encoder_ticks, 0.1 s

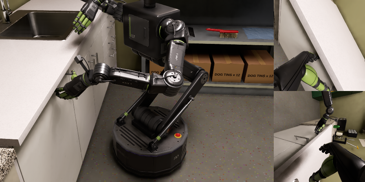R joints 123 43 -77 138 -99 95 -159, 368 -140 1013, 53 -49 -69, 58 81 -13, 92, tips 15 -7 125, 21 100 125, 4 100 126, -13 101 122, -28 100 105. L joints 62 40 -55 89 90 -50 82, 580 59 858, -9 -96 -26, -85 -6 53, 96, tips 15 11 123, 20 -104 125, 4 -105 125, -12 -106 122, -28 -103 103. Torso joints 241. Camera 1033 1104 1499, -54 -65 -54, -77 64 -1
3445,2541,1172,3613,924,3125,240,92,15,-7,125,21,100,125,4,100,126,-13,101,122,-28,100,105,2750,2504,1419,3059,3072,1485,2986,96,15,11,123,20,-104,125,4,-105,125,-12,-106,122,-28,-103,103,241

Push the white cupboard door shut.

3444,2543,1171,3613,923,3124,238,93,15,-7,125,21,100,125,3,100,126,-12,101,122,-28,99,105,2749,2492,1421,3042,3082,1485,2971,96,15,11,124,21,-105,125,4,-105,126,-12,-106,122,-28,-103,103,241
